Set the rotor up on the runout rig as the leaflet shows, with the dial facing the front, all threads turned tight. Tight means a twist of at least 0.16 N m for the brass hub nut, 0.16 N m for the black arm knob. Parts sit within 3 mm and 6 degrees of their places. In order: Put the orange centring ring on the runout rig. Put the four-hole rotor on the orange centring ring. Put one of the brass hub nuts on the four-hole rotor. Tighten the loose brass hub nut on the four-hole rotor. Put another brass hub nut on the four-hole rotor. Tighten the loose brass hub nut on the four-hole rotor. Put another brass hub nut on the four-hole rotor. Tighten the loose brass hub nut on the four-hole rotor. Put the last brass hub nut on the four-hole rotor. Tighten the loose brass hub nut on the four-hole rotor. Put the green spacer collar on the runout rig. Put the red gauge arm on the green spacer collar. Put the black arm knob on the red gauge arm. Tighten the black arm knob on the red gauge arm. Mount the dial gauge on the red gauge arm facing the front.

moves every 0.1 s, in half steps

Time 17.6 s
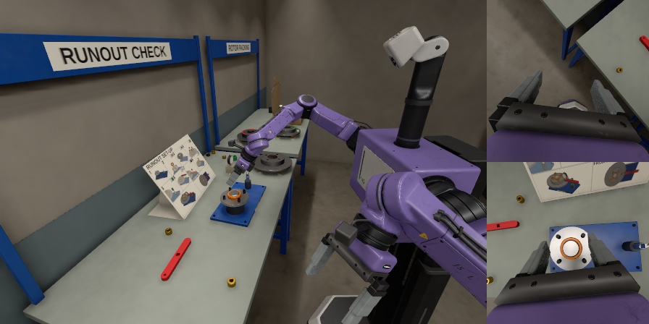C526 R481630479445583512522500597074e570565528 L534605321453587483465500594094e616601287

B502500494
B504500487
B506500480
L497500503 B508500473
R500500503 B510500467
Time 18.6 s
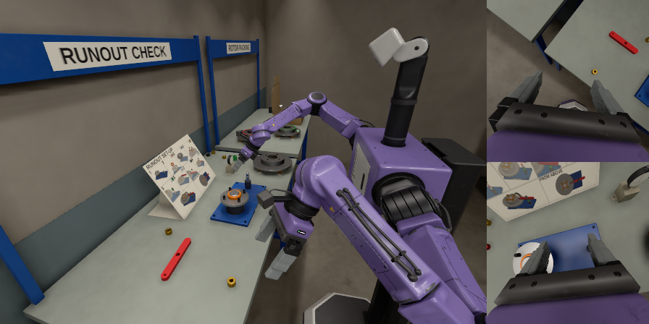C526 R489630514449583524544500590074e587565542 L504605348450587494488500599094e576601296

R500502503 B520499434
L500500503 B521499430
L500498503 B522498426
R502498501500502500500 B523498423
B524498420
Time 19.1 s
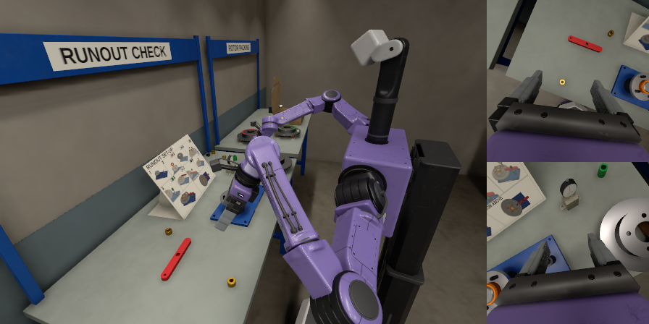C526 R508630551458583537566500575074e610565552 L479605387451587507514500599094e534601318

R502500501 B525498419
B525498416
L502500501 B525498415
B526498414
B526498415
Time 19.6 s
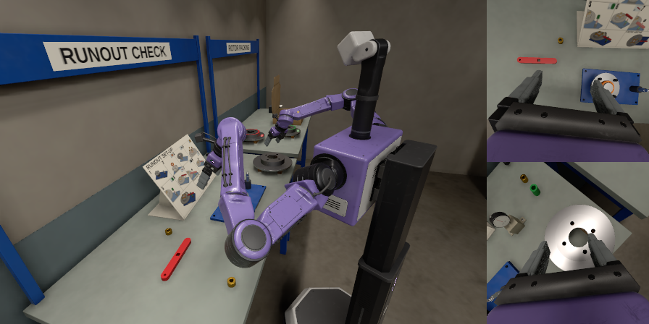C526 R541630587472583548586500550074e638565556 L463605440455587522544500590094e494601356

B526498415
B525498415
B525498417
B524498419
B524498422
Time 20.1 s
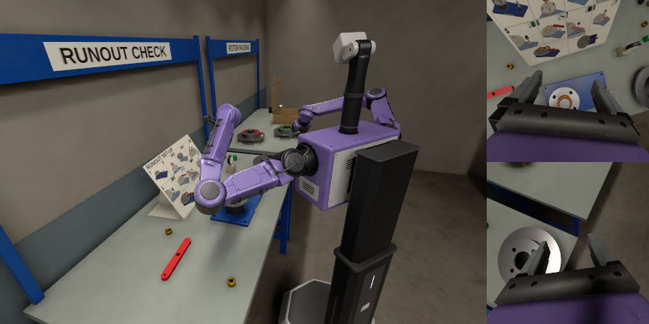C526 R584630610488583555598500521074e667565551 L464605495464587535570500572094e468601405

B523498424
B522498428
B520498432
B519498438
R498498499 B517498442
